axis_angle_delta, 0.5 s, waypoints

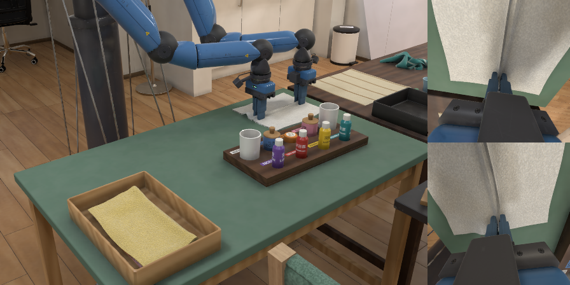R 437 178 776, 1 0 -100, 96 -29 1, 8. L 497 373 776, 0 0 -100, -96 29 0, 8. Base. Camera 1164 -1178 1458, -50 74 -46, 83 56 -1

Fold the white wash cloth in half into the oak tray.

right position: 0.0 -0.1 0.3; rotation: -0.85 0.51 0.13 0.4; gripper: 0.6
left position: -0.1 0.0 0.2; gripper: 0.6
base: 0.0 0.0 0.0
